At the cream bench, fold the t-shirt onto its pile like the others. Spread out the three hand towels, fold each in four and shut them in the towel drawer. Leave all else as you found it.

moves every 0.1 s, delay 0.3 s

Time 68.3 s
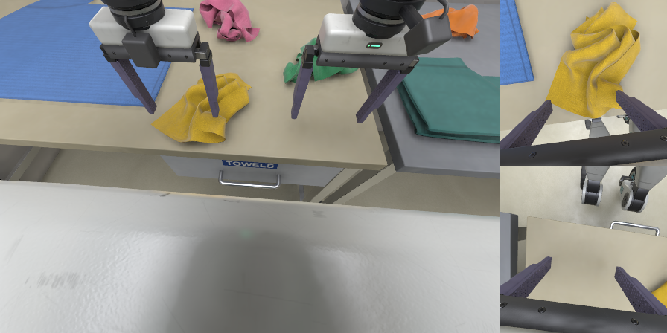C563 R538579321500600500400500507128e604523288 L461578324500600500600500493128e391522298 E505563

hold
E502490
E508465
E515436
E519418
E519421
E513446
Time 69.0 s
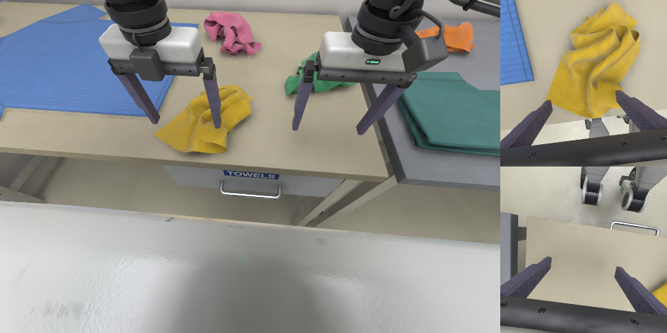C556 R540581318500600500401500510128e606524283 L463580323500600500599500490128e393524299 E506556

hold
hold
hold
hold
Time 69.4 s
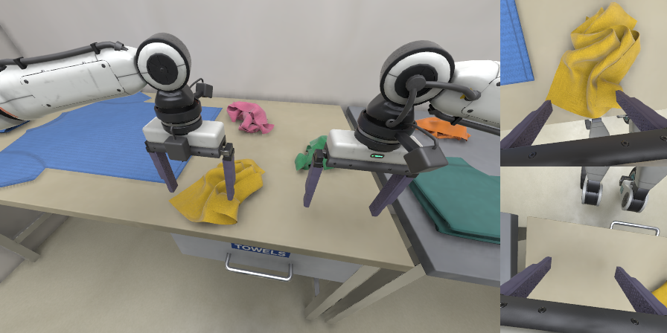C540 R546585311500600500401500517128e609529272 L469585322500600500599500483128e398529303 E510540

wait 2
E501500
E516498
E544495
E578491
E606488
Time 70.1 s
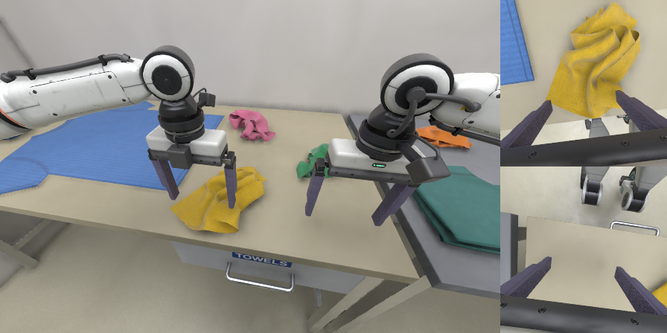C540 R546586311500600500402500517128e609529271 L470585322500600500598500483128e398529304 E510540

E621486
E619487
E600489
E566493
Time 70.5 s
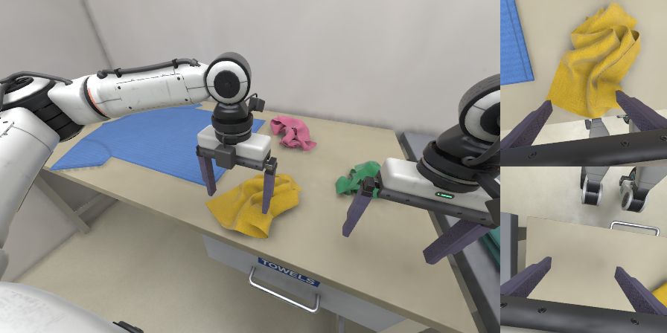C538 R570586290500600500413500549128e616530231 L502585325500600500587500450128e428530332 E530538

hold
hold
hold
hold
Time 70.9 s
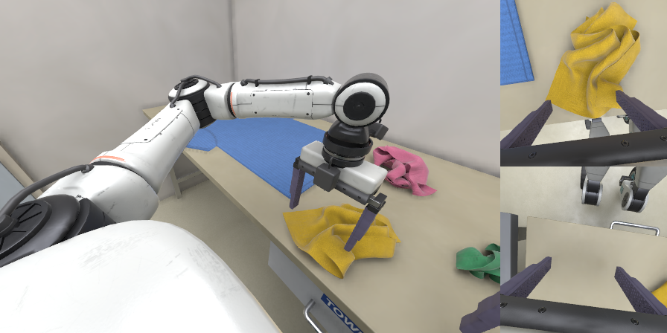C535 R587587255500600500440500580128e606531183 L539586315500600500560500420128e474530351 E553535

hold
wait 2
E492500
E473501
E445501
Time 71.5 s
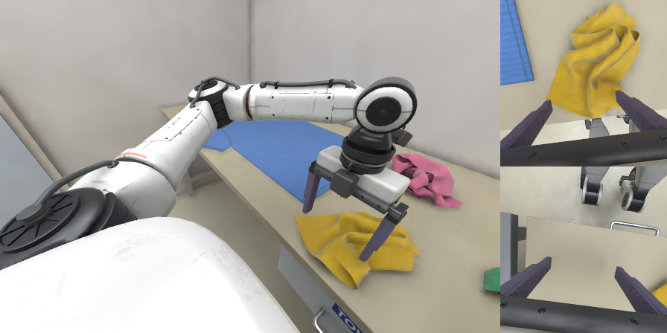C535 R588587253500600500442500581128e605531181 L541586314500600500558500418128e477530352 E555535

E415502
E388503
E366504
E349505
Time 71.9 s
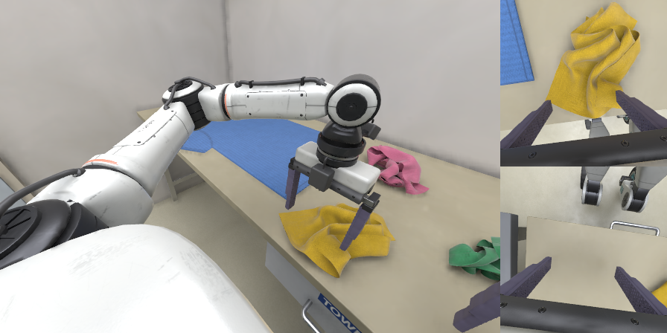C535 R579587276500600500423500564128e614531210 L518586323500600500577500436128e447530343 E540535

E339505
E337505
E342505
E355504
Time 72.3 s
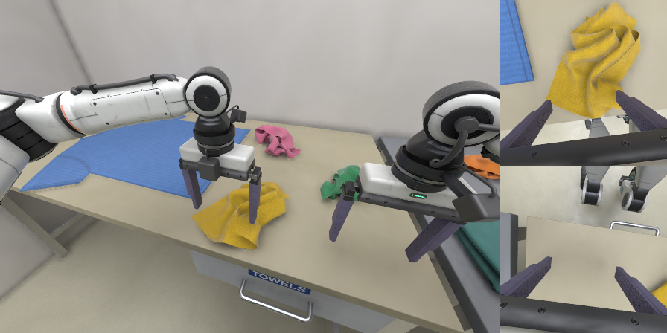C537 R534587317500600500400500503128e602530286 L457586316500600500600500497128e389530288 E502537

E374504
E399503
E428502
hold
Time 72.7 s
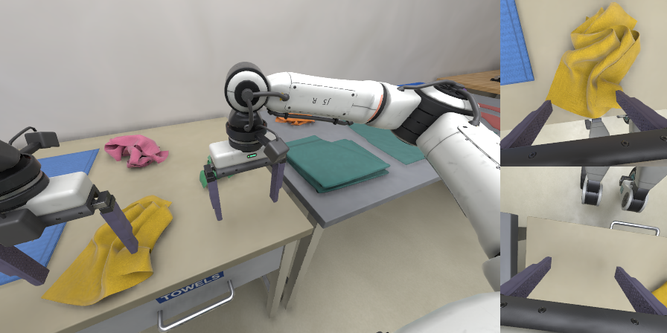C538 R477586322500600500417500444128e550530338 L415586277500600500583500556128e376530214 E466538

hold
hold
hold
hold
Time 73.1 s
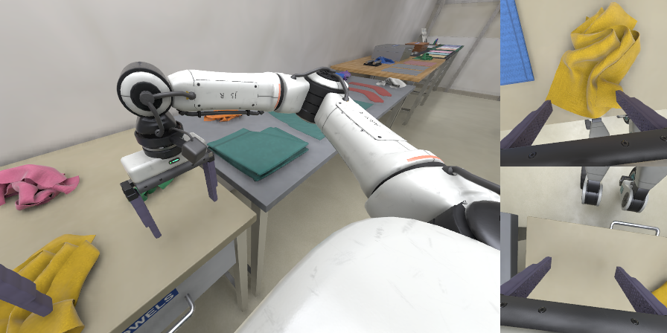C538 R460586317500600500429500429128e529530346 L408585261500600500571500570128e381530192 E455538

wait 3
R500497500e500497500 L500497500e500497500
R500492500e500492500 L500492500e500492500
R500486500e500486500 L500486500e500486500
R500481500e500482500 L500481500e500481500
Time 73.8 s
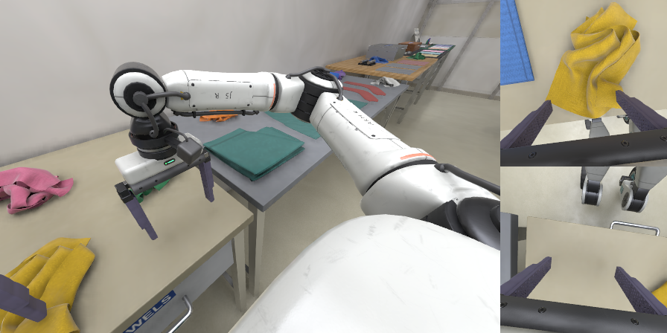C538 R460586317500600500430500429128e528530346 L408585260500600500571500571128e381529191 E455538

R500477500e500479500 L500477500e500479500
R500475500e500477500 L500475500e500478500
R500475500e500477500 L500475500e500477500
R500478500e500478500 L500478500e500478500
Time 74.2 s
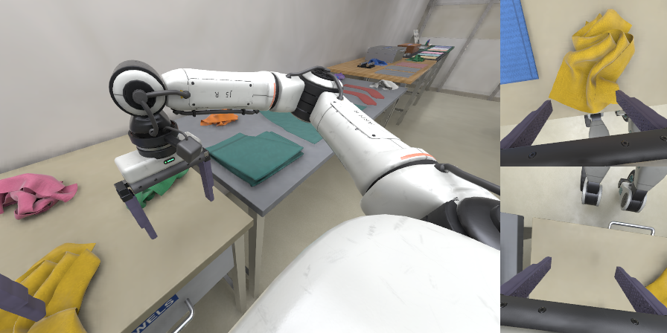C538 R460585317500600500430500429128e528531346 L408584260500600500571500571128e381530191 E455538

R500480500e500479500 L500480500e500479500
R500480500e500479500 L500480500e500479500
R500479500e500479500 L500479500e500479500
R500479500e500479500 L500479500e500479500
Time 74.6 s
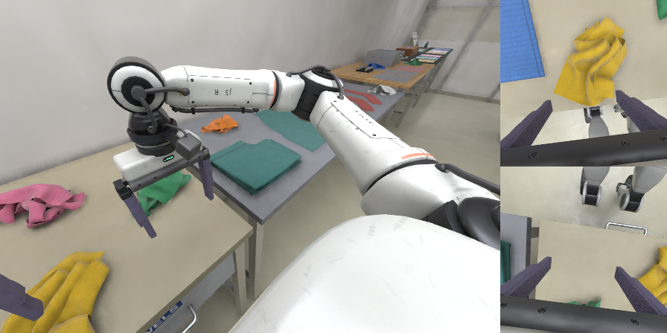C538 R460585317500600500430500429128e528530346 L408584260500600500571500571128e382530191 E455538

R500479500e500479500 L500480500e500479500
R500480500e500479500 L500480500e500479500
R500479500e500479500 L500478500e500479500
R500479500e500479500 L500479500e500479500
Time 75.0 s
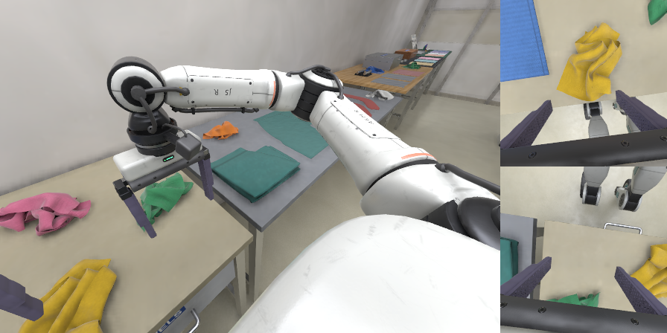C538 R460585317500600500430500429128e528529346 L408584260500600500571500571128e382529191 E455538

R500479500e500479500 L500479500e500479500
R500480500e500479500 L500480500e500480500
R500480500e500480500 L500480500e500480500
R500480500e500480500 L500480500e500480500
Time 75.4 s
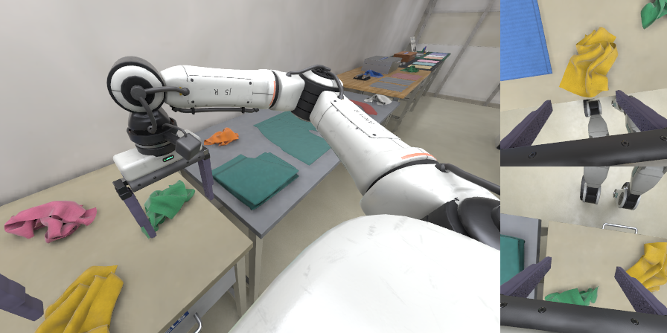C538 R460585317500600500430500429128e528529346 L408584260500600500571500571128e382529191 E455538

R500481500e500481500 L500481500e500480500
R500484500e500482500 L500485500e500482500
R500489500e501486501 L500490500e500486500
R500495500 L500495500
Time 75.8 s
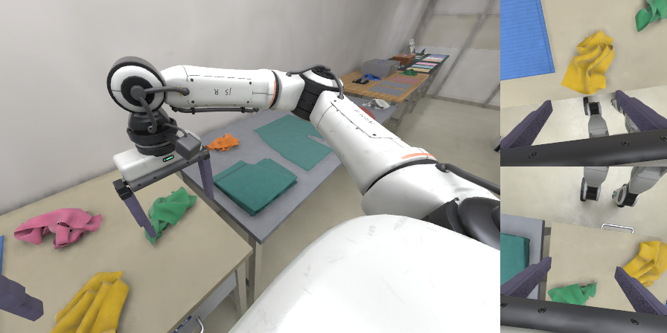C538 R460585317500600500430500429128e528530346 L408584260500600500571500571128e381530191 E455538

hold
hold
hold
hold
